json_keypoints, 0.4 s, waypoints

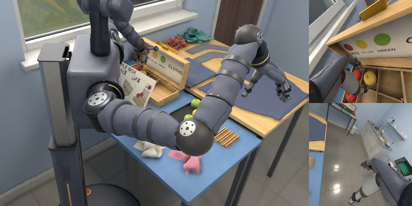R 568 -224 536, 0 0 -100, 100 0 0, 96, tips 15 -12 123, 21 106 124, 4 106 125, -13 107 122, -28 104 102. L 259 682 112, 0 0 -100, -25 -97 0, 55, tips 15 -12 124, 24 -82 125, 6 -82 126, -10 -40 66, -21 -39 60. Base. Camera 121 -965 1061, 11 79 -60, 99 -9 7
{"right": {"points": [567.8, -223.6, 656.4, 509.8, -223.6, 536.4, 625.8, -223.6, 536.3], "thumb": [14.9, -12.0, 123.1], "index": [21.1, 105.6, 124.2], "middle": [4.0, 106.3, 125.3], "ring": [-12.5, 106.7, 121.6], "little": [-28.1, 104.4, 102.2]}, "left": {"points": [258.4, 682.1, 231.5, 249.4, 645.4, 111.6, 268.0, 718.4, 111.5], "thumb": [15.4, -11.6, 124.3], "index": [23.8, -81.8, 125.4], "middle": [6.0, -82.0, 125.6], "ring": [-9.7, -40.0, 65.7], "little": [-21.1, -38.8, 59.8]}, "base": [0.0, 0.0, 0.000]}

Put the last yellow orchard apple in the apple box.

{"right": {"points": [567.7, -223.8, 656.4, 509.7, -223.8, 536.4, 625.7, -223.8, 536.4]}, "left": {"points": [253.9, 631.5, 243.8, 243.4, 589.0, 123.9, 265.1, 673.5, 123.8], "thumb": [15.4, -5.6, 124.3], "index": [23.8, -87.8, 125.5], "middle": [6.0, -88.0, 125.6], "ring": [-9.7, -40.1, 65.5], "little": [-20.8, -38.8, 59.7]}, "base": [0.1, 0.0, 0.000]}
